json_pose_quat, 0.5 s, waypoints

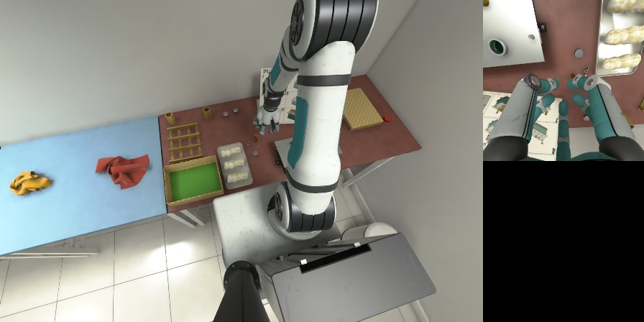R 487 -88 172, 0 0 -100, 87 49 0, 33, tips 0 -24 147, 23 -8 147, 15 20 147, -14 20 147, -23 -7 147. Base. Camera 1 170 936, 41 -12 -90, -27 -96 0
{"arm": {"position": [0.487, -0.088, 0.172], "rotation": [0.001, 0.504, 0.864, -0.002], "gripper": 0.033, "thumb": [0.000, -0.024, 0.147], "index": [0.023, -0.008, 0.147], "middle": [0.015, 0.020, 0.147], "ring": [-0.014, 0.020, 0.147], "little": [-0.023, -0.007, 0.147]}, "base": [0.000, 0.000, 0.000]}

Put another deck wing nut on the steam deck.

{"arm": {"position": [0.513, -0.019, 0.123], "rotation": [-0.001, 0.253, 0.967, -0.001], "thumb": [0.000, -0.025, 0.147], "index": [0.024, -0.008, 0.147], "ring": [-0.015, 0.020, 0.147], "little": [-0.024, -0.007, 0.147]}}
